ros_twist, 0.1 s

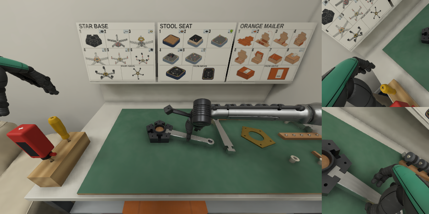R 543 -129 58, 0 2 -100, 95 -31 -1, 44, tips 15 17 125, 24 76 126, 6 76 126, -10 40 66, -21 40 58. L 458 363 285, 0 -1 -100, -98 20 0, 96, tips 15 12 123, 21 -106 124, 4 -106 125, -13 -107 122, -28 -104 102. Base. Head 0 20. Camera 193 0 432, 84 0 -54, 0 -100 0

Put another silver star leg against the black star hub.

right_twist: {linear: {x: 0.000, y: -0.001, z: 0.032}, angular: {x: 0.00, y: 0.00, z: 0.00}}
right_gripper: {position: 0.044}
right_thumb: {thumb_x: 0.000, thumb_y: 0.000, thumb_z: 0.000}
right_index: {index_x: 0.000, index_y: 0.000, index_z: 0.000}
right_middle: {middle_x: 0.000, middle_y: 0.000, middle_z: 0.000}
right_ring: {ring_x: 0.000, ring_y: 0.000, ring_z: 0.000}
right_little: {little_x: 0.000, little_y: 0.000, little_z: 0.000}
left_twist: {linear: {x: 0.000, y: 0.000, z: 0.000}, angular: {x: 0.00, y: 0.00, z: 0.00}}
left_gripper: {position: 0.096}
left_thumb: {thumb_x: 0.000, thumb_y: 0.000, thumb_z: 0.000}
left_index: {index_x: 0.000, index_y: 0.000, index_z: 0.000}
left_middle: {middle_x: 0.000, middle_y: 0.000, middle_z: 0.000}
left_ring: {ring_x: 0.000, ring_y: 0.000, ring_z: 0.000}
left_little: {little_x: 0.000, little_y: 0.000, little_z: 0.000}
cmd_vel: {linear: {x: 0.000, y: 0.000}, angular: {z: 0.00}}
head: {pan: 0.00, tilt: 0.00}
